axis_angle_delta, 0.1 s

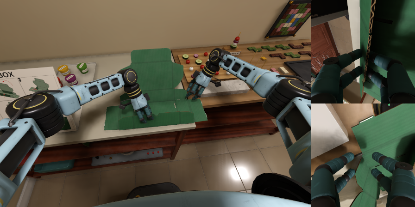R 558 -260 46, -10 39 -91, -91 34 25, 32, tips 18 -24 131, 19 24 131, -19 24 131, -19 -24 131. L 438 -16 36, -46 -32 -83, 87 1 -48, 0, tips 18 6 127, 19 -7 129, -19 -7 127, -19 5 130. Base. Head -7 55. Camera 124 -11 604, 57 -7 -82, -13 -99 0

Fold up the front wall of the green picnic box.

right position: 0.1 0.0 0.0; gripper: 3.3; thumb: 0.0 0.0 0.0; index: 0.0 0.0 0.0; middle: 0.0 0.0 0.0; ring: 0.0 0.0 0.0
left position: -0.2 0.1 -1.0; rotation: 0.13 -0.88 -0.45 2.2; gripper: 0.0; thumb: 0.0 -1.4 -0.9; index: 0.0 3.4 -2.3; middle: 0.0 2.6 -1.7; ring: 0.0 -3.4 -2.4
base: 0.0 0.0 0.0
